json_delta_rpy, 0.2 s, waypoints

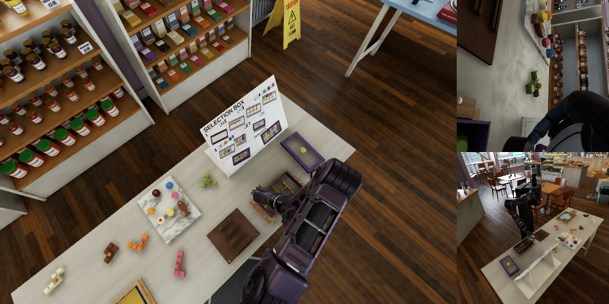R 206 -467 85, 30 -54 -79, 90 43 4, 17, tips 13 19 105, 12 59 105, 6 37 52, -9 35 47, -18 35 43. Base. Camera 151 -210 1008, 26 -35 -90, -88 -48 -6

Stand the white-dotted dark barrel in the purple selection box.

{"arm": {"position": {"x": -38.7, "y": -21.9, "z": -7.4}, "rotation": {"roll": 0.1, "pitch": 0.0, "yaw": -1.0}, "grip": 0.02, "thumb": {"thumb_x": 1.0, "thumb_y": 11.7, "thumb_z": -3.2}, "index": {"index_x": 1.6, "index_y": -11.4, "index_z": -2.8}, "middle": {"middle_x": 0.0, "middle_y": 0.0, "middle_z": -0.1}, "ring": {"ring_x": -0.2, "ring_y": 0.2, "ring_z": -0.3}, "little": {"little_x": 0.5, "little_y": -0.8, "little_z": 0.6}}}
